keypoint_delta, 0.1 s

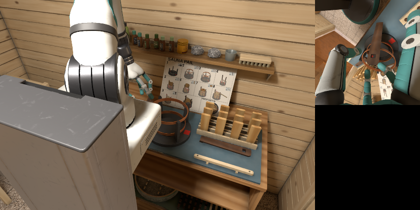R -83 538 777, 30 93 -22, 62 -2 78, 58, tips 0 -37 147, 113 -37 129, 22 30 146, -22 30 147, -113 -37 129. Base. Camera 819, -1 61 79, 100 1 0

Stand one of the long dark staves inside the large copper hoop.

R559494510423500516441522483t500500500i500500500m500500500r500500500l501500501 B500500500
